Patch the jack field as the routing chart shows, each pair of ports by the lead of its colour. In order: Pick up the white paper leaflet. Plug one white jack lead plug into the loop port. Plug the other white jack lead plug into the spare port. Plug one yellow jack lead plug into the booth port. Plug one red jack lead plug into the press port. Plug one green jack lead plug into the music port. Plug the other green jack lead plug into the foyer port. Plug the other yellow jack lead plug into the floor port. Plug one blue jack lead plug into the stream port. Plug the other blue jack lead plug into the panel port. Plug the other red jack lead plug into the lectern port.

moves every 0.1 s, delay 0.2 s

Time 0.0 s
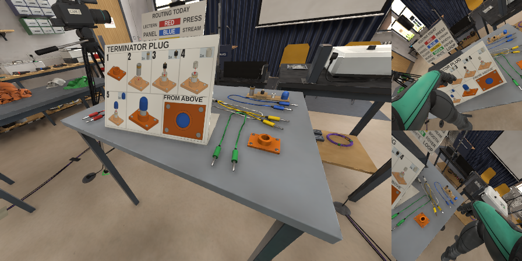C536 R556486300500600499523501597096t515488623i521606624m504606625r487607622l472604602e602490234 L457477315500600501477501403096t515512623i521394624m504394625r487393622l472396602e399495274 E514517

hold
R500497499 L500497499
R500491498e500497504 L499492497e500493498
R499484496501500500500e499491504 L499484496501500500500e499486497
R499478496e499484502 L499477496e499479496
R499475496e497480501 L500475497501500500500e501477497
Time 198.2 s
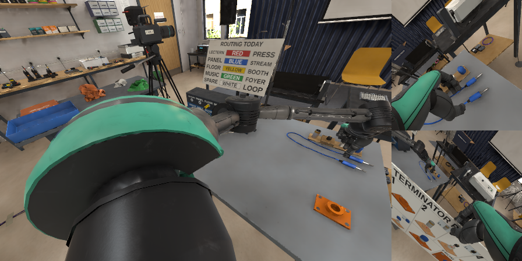C539 R655528204494600497541505591000t515540624i521553626m504551623r488548623l473549608e577503153 L634603335504600497423501437030t515475624i524431625m506430625r490460566l479461559e529554335 E569537

L507520491499498500500t500496499
L505520494500498500500t501489498i499505499m500505499r500500498l500499498
L502517497t500498500i500501500m500501500r500500501l500499500
L500512499t500504501r500500501l500500501
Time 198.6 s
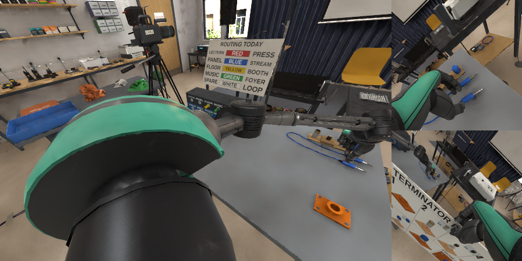C539 R655528204494600497541505591000t515540624i521553626m504551623r488548623l473549608e577503153 L637611332503600496424500434024t515471624i524433625m506432625r490460565l479461559e532557330 E569537

L499509500
hold
hold
hold
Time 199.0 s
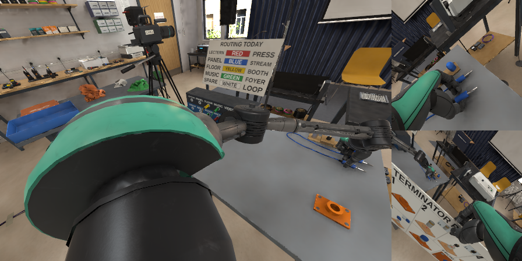C539 R655528204494600497541505591000t515540624i521553626m504551623r488548623l473549608e577503153 L638616332504600497425501434023t515472624i524434625m506434625r490460566l479461560e532559329 E569537

L500501500t500495500i500504500m500504500
L500501499
Li500504500m500504500
Lt500495500i500504500m500504500
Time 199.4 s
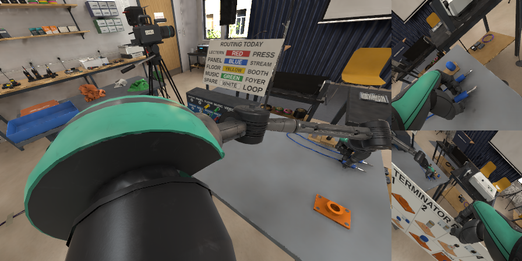C539 R655528204494600497541505591000t515540624i521553626m504551623r488548623l473549608e577503153 L638616332504600497425501434021t515472625i524436625m506435625r490460566l479461560e533559329 E569537

L501501500t500495500i500504500m500504500
Lt500494500i500505500m500504500
Lt500498499i500505500m500505500
Lt501493498i500501499m500501499
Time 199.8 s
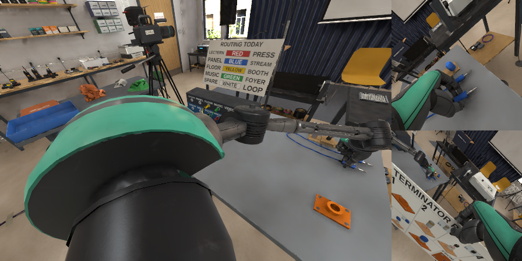C539 R655528204494600497541505591000t515540624i521553626m504551623r488548623l473549608e577503153 L638616331504600497425500434013t515468625i524440625m506440625r490460566l479461560e533559329 E569537

Lt502485495i499504498m500504498r500500498l500500498
Lt503477492i498507497m500507496r500500497l501500497
Rt500532484i497476488m501495498r501494496 Li498509497m499508496
Lm499509496r500500497l501499497
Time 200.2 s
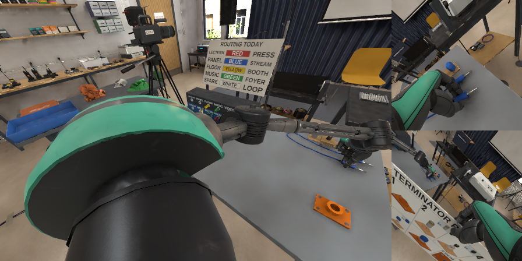C539 R655528204494600497541505591000t515540624i521553626m504551623r488548623l473549608e577503153 L638616331503600497425500434011t515466624i524441625m506441625r490460565l479461559e533559329 E569537

Lt502480493i498510496r500500497
Rm500494497r502493496 L499495500498500502500l500500498
L499485500495500505500r500500497l500500498
L492476497492499508500
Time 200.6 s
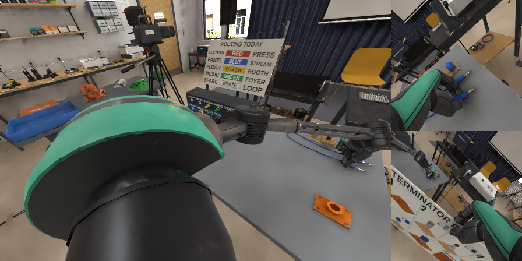C539 R655528204494600497541505591000t515540624i522552626m504551623r487548622l473549608e577503153 L638616331503600497425500434010t515466624i523441625m506441625r490460561l479460555e533559329 E569537

L479474493490498511500r500499497l500499498
Rt500533484m501495498r501494497 L464476488489495511500e487490519
L453479484490492510500e478494525
L445483482492490508500i499510497r499499498l500499498e471499528
